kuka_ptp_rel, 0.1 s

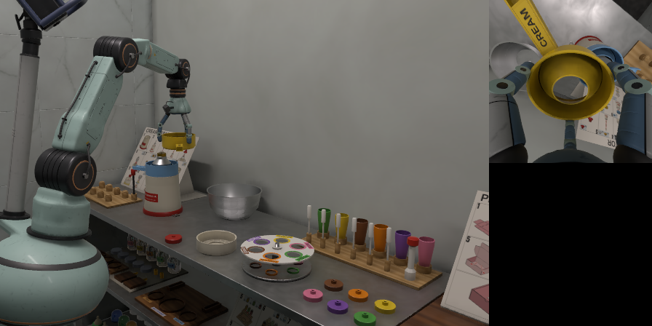R joints -23 18 76 -4 77 -63, 478 198 298, 0 0 -100, 4 100 0, 118, tips 0 -67 148, 58 33 148, -59 33 148. Torso joints 214. Base. Camera -550 -1231 567, 68 71 -20, 72 -69 1

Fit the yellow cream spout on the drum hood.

PTP_REL {A1 -2.20, A2 0.49, A3 -0.83, A4 -0.20, A5 0.61, A6 -0.48}
GRIP(103.3)
